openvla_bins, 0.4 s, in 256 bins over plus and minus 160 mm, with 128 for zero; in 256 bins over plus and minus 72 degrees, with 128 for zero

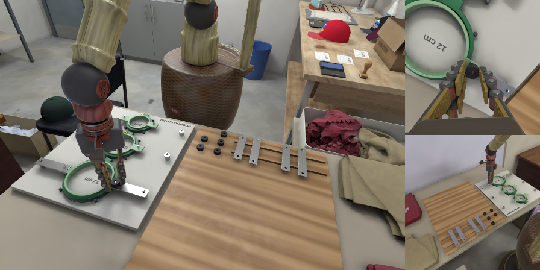R -234 117 623, -5 77 64, 95 -16 26, 22. Base. Camera 559, 4 -77 -64

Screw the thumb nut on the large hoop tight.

128 128 128 128 128 128 73 128 128 128
